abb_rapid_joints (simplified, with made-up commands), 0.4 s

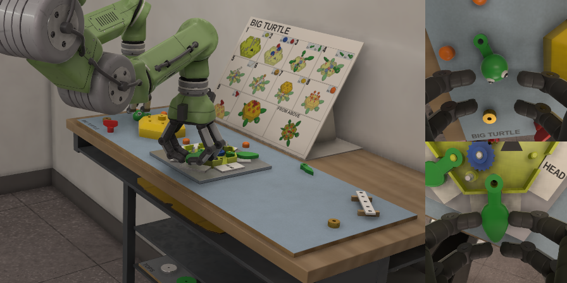R joints -26 -35 75 61 135 126 -138, 390 -45 37, 0 0 -100, 50 -87 0, 24, tips 19 -21 131, 18 20 131, -18 12 128, -18 -12 129. L joints 22 -14 64 51 136 126 -165, 471 352 37, 1 0 -100, -16 -99 0, 41, tips 18 28 130, 18 -29 131, -18 -28 130, -18 29 131. Torso joints 724. Base. Camera -344 -1142 522, 55 77 -31, 82 -57 5
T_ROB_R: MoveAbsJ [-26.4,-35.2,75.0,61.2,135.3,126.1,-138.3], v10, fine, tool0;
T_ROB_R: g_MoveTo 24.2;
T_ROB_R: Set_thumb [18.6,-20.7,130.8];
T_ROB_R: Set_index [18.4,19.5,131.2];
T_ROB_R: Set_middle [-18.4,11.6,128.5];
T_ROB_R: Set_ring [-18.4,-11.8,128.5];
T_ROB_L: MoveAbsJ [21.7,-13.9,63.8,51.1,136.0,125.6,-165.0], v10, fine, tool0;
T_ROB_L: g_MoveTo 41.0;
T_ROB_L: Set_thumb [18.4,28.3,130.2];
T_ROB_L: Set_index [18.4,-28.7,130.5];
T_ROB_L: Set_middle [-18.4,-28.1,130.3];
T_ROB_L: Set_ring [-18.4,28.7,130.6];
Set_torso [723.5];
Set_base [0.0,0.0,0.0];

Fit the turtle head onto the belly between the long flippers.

T_ROB_R: MoveAbsJ [-26.6,-34.4,73.3,61.2,136.2,124.7,-135.9], v30, fine, tool0;
T_ROB_R: g_MoveTo 9.2;
T_ROB_R: Set_thumb [18.6,-15.8,128.7];
T_ROB_R: Set_index [18.4,11.4,127.7];
T_ROB_R: Set_middle [-18.4,11.0,128.2];
T_ROB_R: Set_ring [-18.4,-11.2,128.2];
T_ROB_L: MoveAbsJ [21.5,-11.9,58.5,51.9,138.1,122.0,-153.9], v60, fine, tool0;
T_ROB_L: Set_thumb [18.4,28.2,130.2];
T_ROB_L: Set_index [18.4,-29.6,130.4];
T_ROB_L: Set_middle [-18.4,-27.4,129.6];
T_ROB_L: Set_ring [-18.4,28.1,130.9];
Set_base [0.1,-0.1,0.0];
